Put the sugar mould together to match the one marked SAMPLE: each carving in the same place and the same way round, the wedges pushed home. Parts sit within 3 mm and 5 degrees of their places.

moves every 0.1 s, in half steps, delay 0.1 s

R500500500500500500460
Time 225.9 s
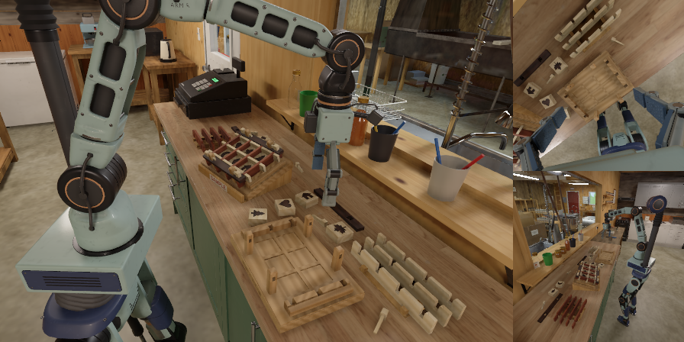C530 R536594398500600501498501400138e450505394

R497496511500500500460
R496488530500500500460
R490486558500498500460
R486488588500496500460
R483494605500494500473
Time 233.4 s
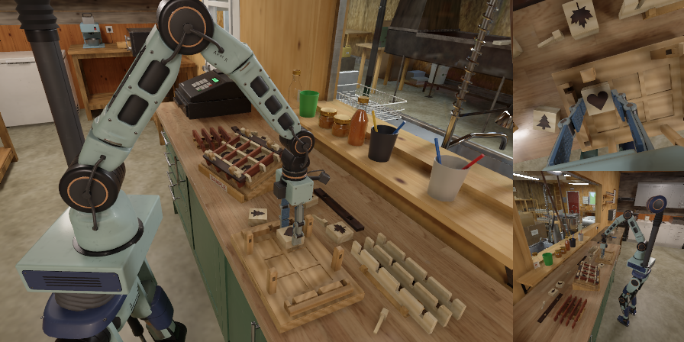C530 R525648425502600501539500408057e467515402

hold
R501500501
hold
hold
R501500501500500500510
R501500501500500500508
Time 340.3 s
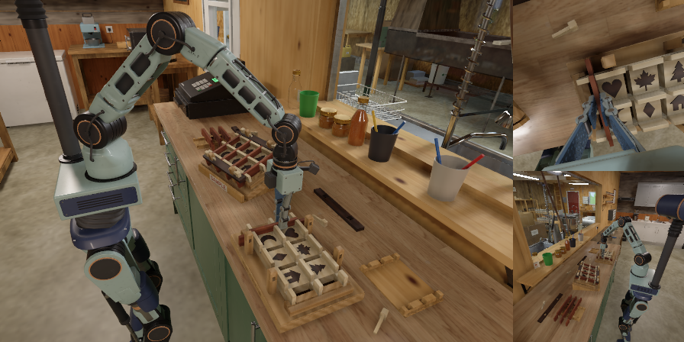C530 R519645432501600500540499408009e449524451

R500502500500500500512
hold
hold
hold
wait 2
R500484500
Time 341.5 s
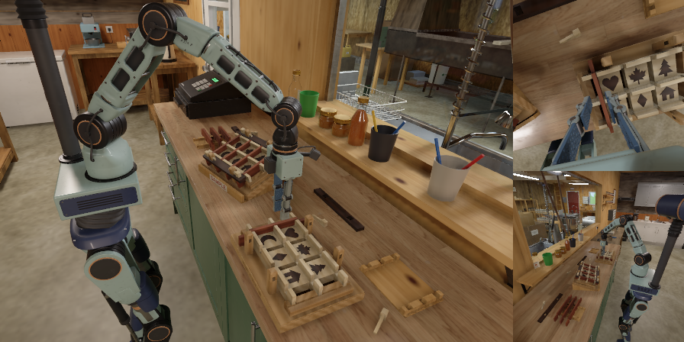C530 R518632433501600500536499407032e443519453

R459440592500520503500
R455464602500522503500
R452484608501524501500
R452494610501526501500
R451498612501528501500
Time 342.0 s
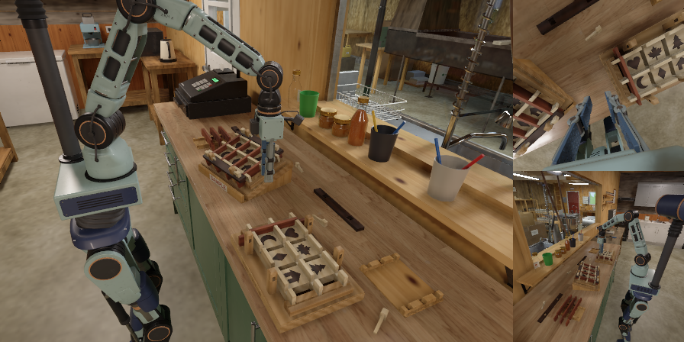C530 R507618459501600500517500401032e428508465

R452500610501528501500
R451500609501530501500
R452500610500530500500
R452500610500530500500
R451500612501532501500
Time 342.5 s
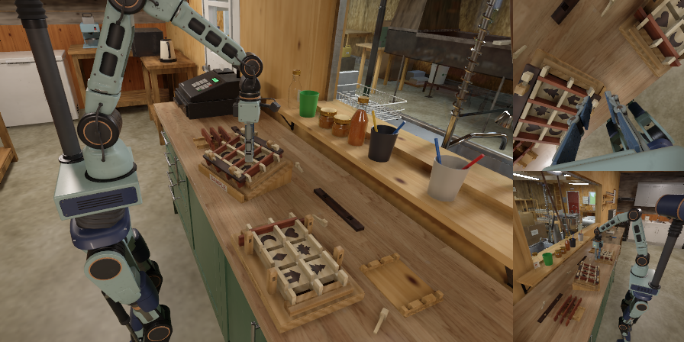C530 R493618489501600499489499401032e419504474

R451500612501534501500
R451500609501534501500
R451500612503534500500
R452500610503532500500
R451500612501532501500
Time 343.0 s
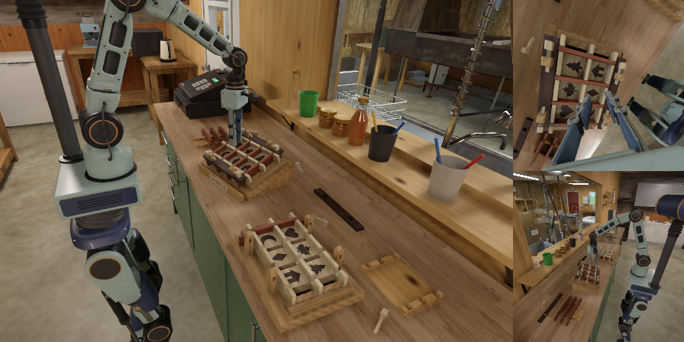C530 R480618520500600499459500409032e414504482

R451500612501532501500
R452500610503532500500
R451500609503532500500
R452500610501530499500
R452500613500530500500
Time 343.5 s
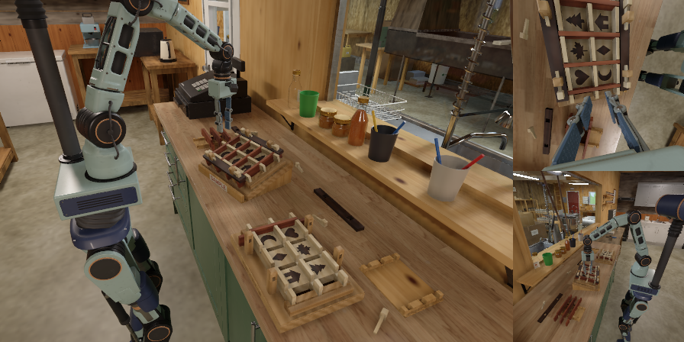C530 R466618551500600500433500426032e414507494

R451502612501528501500
R452504610503526500500
R452508610503526500500
R451518609501524499500e500544568
R455540602501522499500
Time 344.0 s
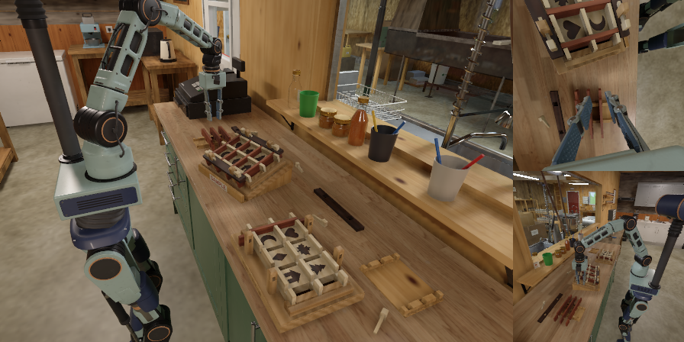C530 R453618582499600500416499446032e414516511

R461560591503520500500
R472576565503516500500
R485580535503512500500
R494562514503506500500
R500542503
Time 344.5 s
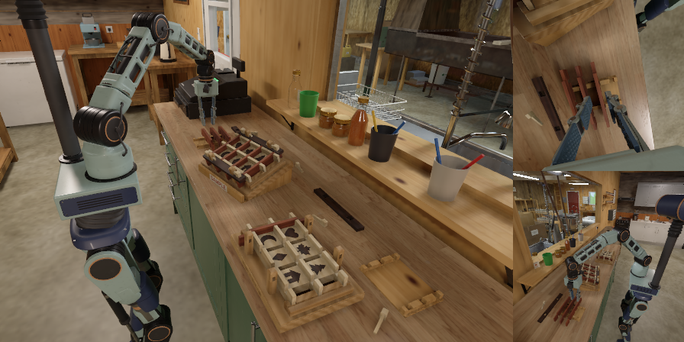C530 R444635603499600499408499461032e414530528

R501520499
R501506499
R500500500500502500500
R500500500
hold
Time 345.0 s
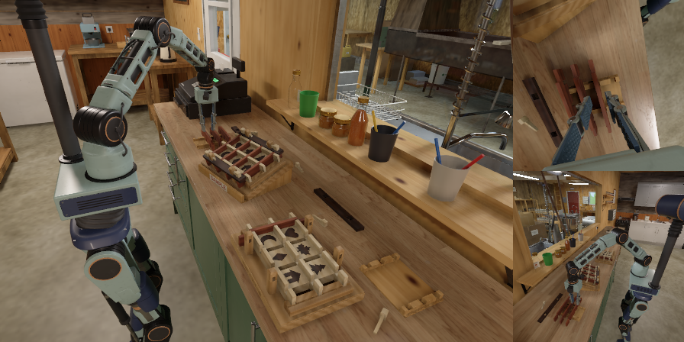C530 R443641603499600500407499462032e414532530

R501502499
R501510499
R500522500
R499536499
R499544499
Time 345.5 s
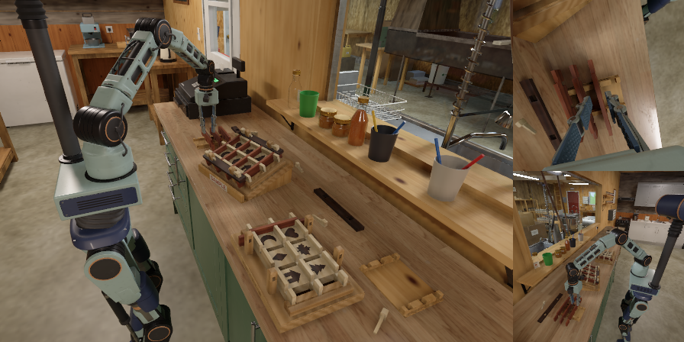C530 R444644603499600500407499463032e415533531

R500536500
R500524500
R500510500
hold
R500500500
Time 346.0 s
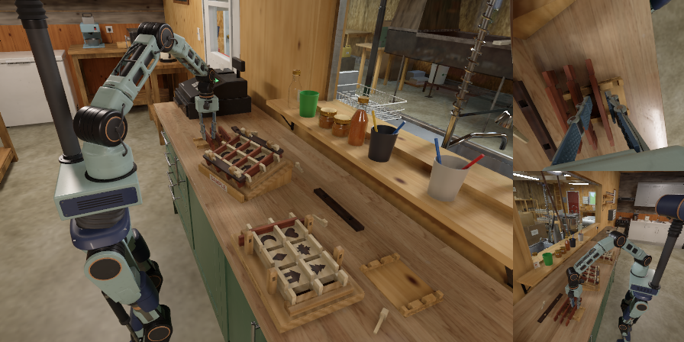C530 R444651603499600500407499463032e415536533

R500500500501500499468
R500500500
hold
hold
hold
hold
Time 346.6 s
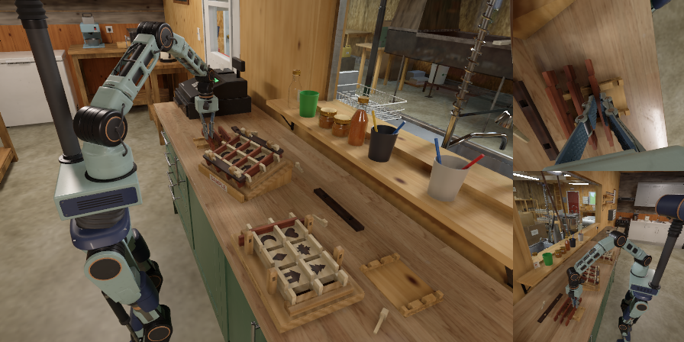C530 R444651603500600501407500463010e415536533

hold
hold
R500480500
R500458500
R501426496500504500500
R504402487499510501500
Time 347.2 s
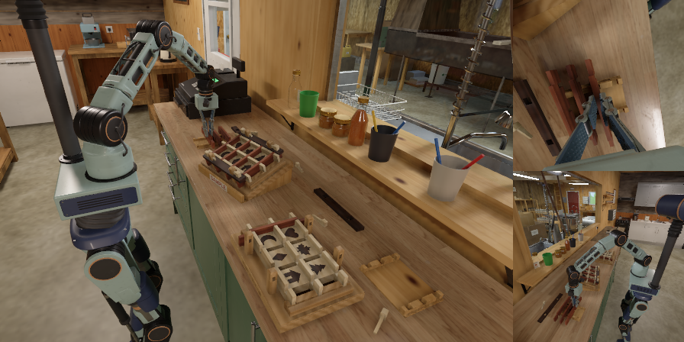C530 R444647603500600501407500462009e414534532

R508388475499512501500
R517388460500514500500
R525402438499516501500
R534418415499516501500
R539444398499518501500
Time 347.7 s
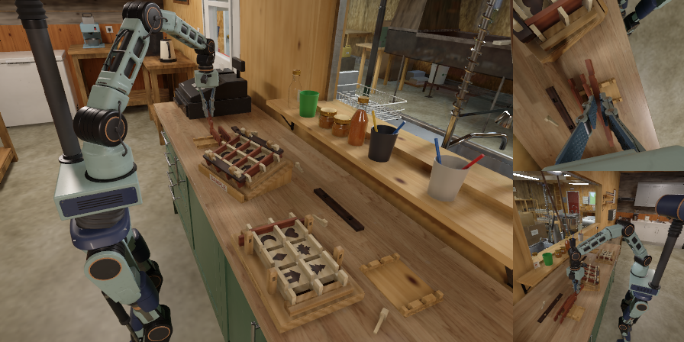C530 R447619594500600501404500474009e411520519

R542468390499518501500
R545486387497520500500
R548496384497522500500
R546500383497522500500
R546500383499522501500
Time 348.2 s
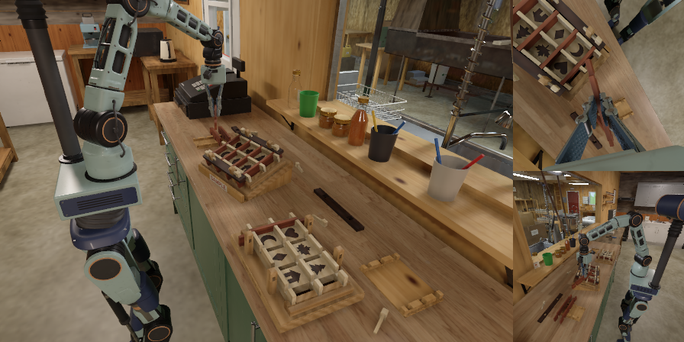C530 R459610564500600501400500492009e408508499

R545500384499522501500
R545500384499522499500
R544500385499524499500
R545500384497524500500
R546500385497524500500
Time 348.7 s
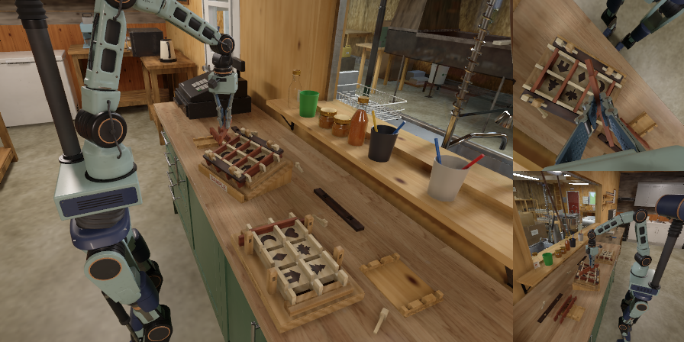C530 R471610531500600501401500514009e406503485

R546500385497526500500
R545500384500526500500
R545500384500524500500
R546500385499524499500
R546500385497526500500
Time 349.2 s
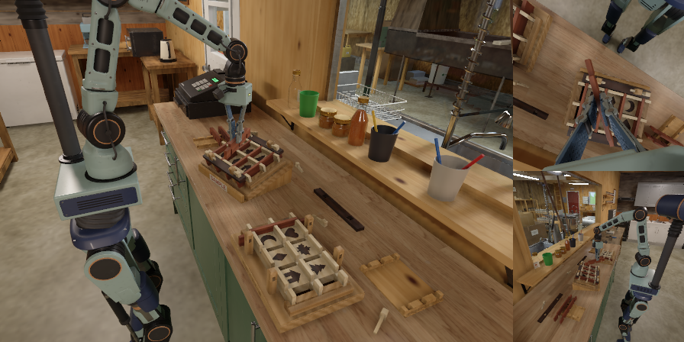C530 R484610499500600502407499537009e408502477

R545500384497526500500
R542500392499522499500
R525500435499514499500
hold
R500498500
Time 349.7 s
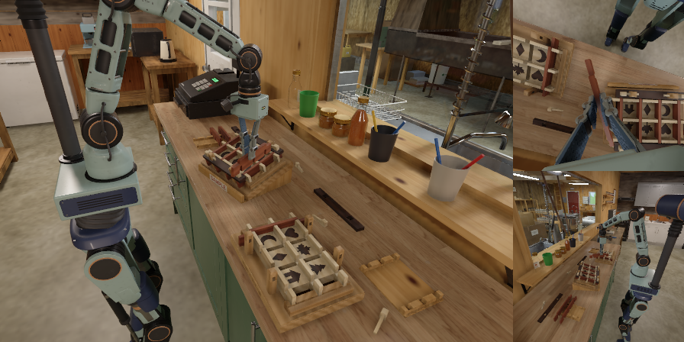C530 R495610471500600501417499555009e415503475

hold
R503500492500502500500
R520500452500510500500
R538500408500520500500
R546500385503524500500
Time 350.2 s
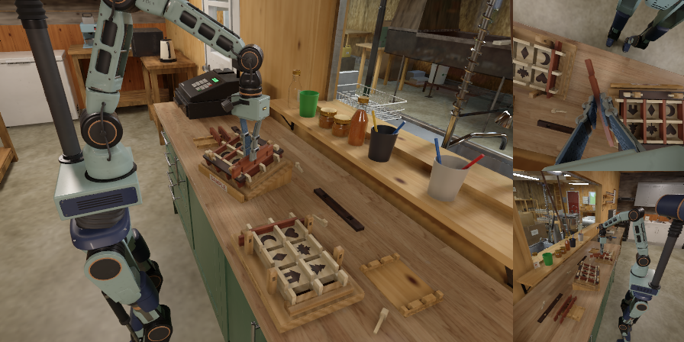C530 R496610467500600500419500558009e417504475

R546500383501524499500
R545500384499522499500
R544500383497522500500
R546502383499522499500
R546502385499520499500
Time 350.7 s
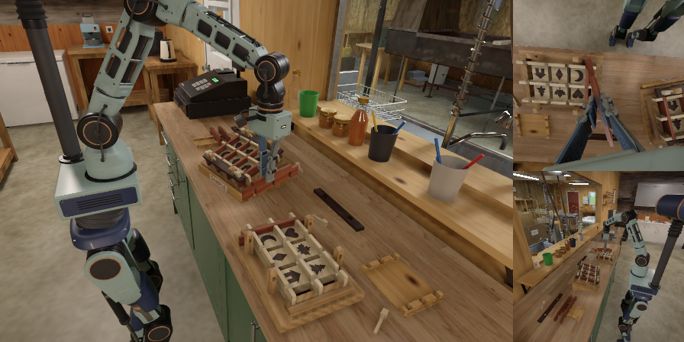C530 R509610435499600501434499575009e434512470

R545500384499520499500
R546502383499518499500
R546506383499518499500
R544516385499518499500
R542532392499516496500
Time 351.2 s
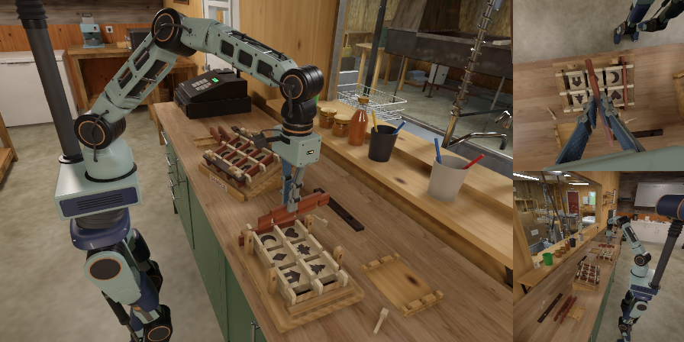C530 R521611402499600501449499586009e453527454

R539550401499514496500
R530570428499512499500
R520582458499508499500
R510566482
R503540497
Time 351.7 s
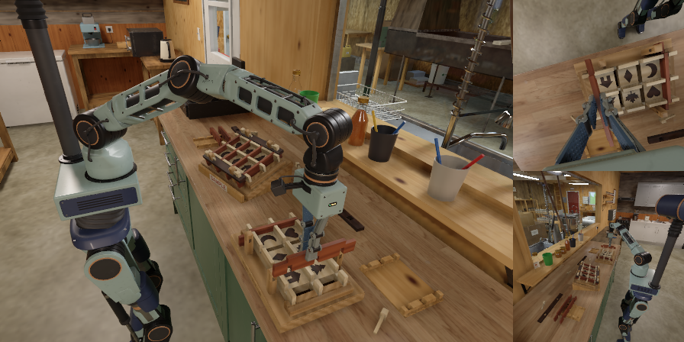C530 R530626379499600501460499592009e463549435

R501518501499502499500
hold
R500500503500500500500
R499500501
hold
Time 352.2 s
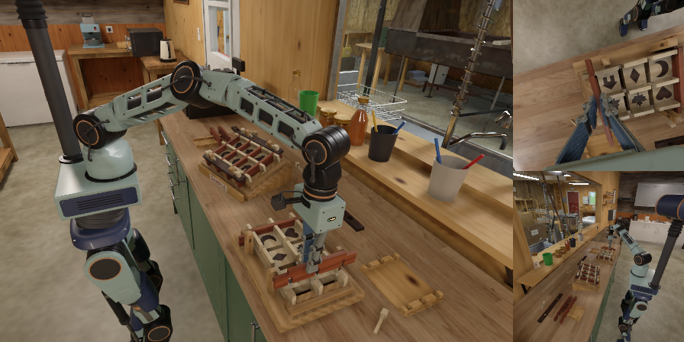C530 R530632379500600500461500592009e464550435

hold
hold
R499512501499500499500
R497526500497500497500
R499532499
R501530499
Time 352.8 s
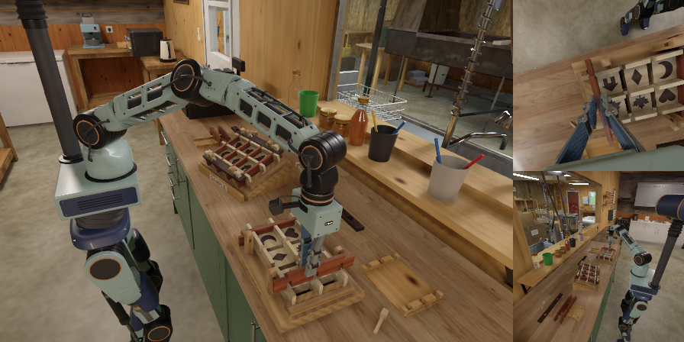C530 R530637379501600499460501592009e464550437

R501526499
R501520499
R499510499
R500502500499500499500
hold
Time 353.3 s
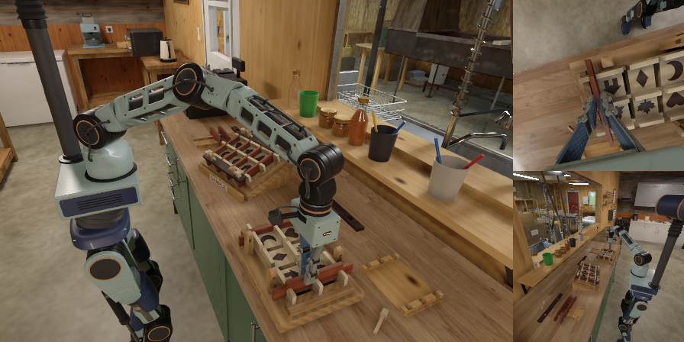C530 R530641379501600499461501592009e465552436

hold
hold
R500512500
R500522503
R500522503
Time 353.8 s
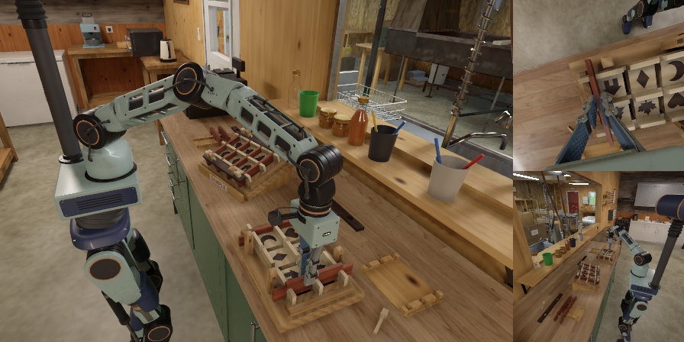C530 R530643379502600499461502592009e465552437

R501514501
R500508500
hold
hold
R500502500500500500512
hold
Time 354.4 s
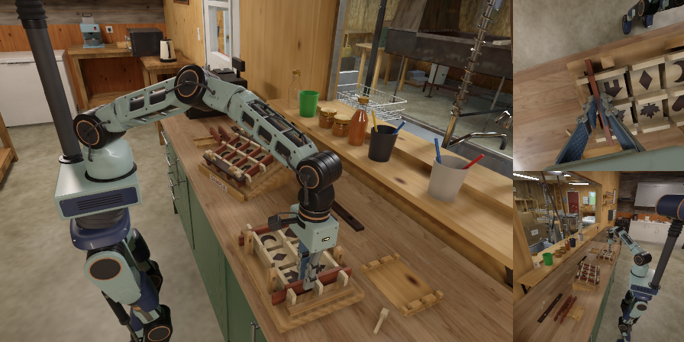C530 R530645379501600498461502592010e466553437

hold
hold
hold
hold
R500482500
R501462501500498500511
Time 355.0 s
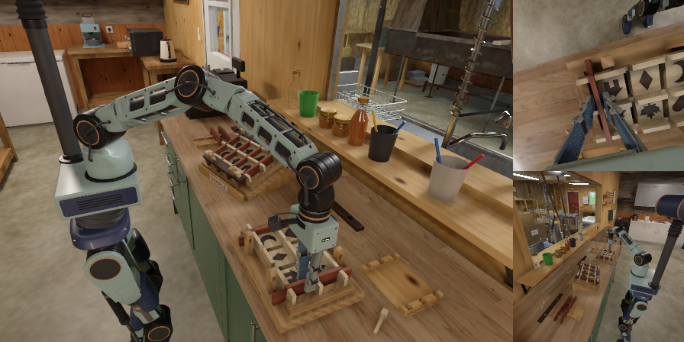C530 R530645379501600499461502592021e466553437

R499434507500496500500
R493416518500492500500
R483412545500490500500
R475420574501488501500
R469438596501484501500
